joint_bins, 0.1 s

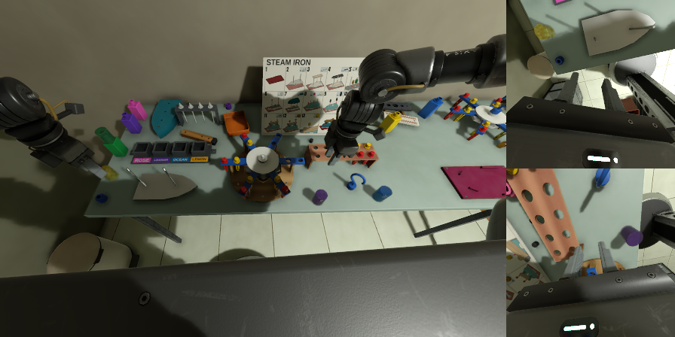R joints 105 41 -119 116 -68 2 76, 466 -290 941, 0 0 -100, -100 5 0, 30. L joints 126 60 -126 126 -77 12 -56, 408 400 1033, 0 0 -100, -48 -87 0, 44. Torso joints 765. Base. Camera 119 -5 1447, 54 -4 -84, -7 -100 0

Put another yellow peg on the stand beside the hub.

128 134 126 110 128 133 106 69 128 128 128 128 128 128 128 102 128 128 128 128
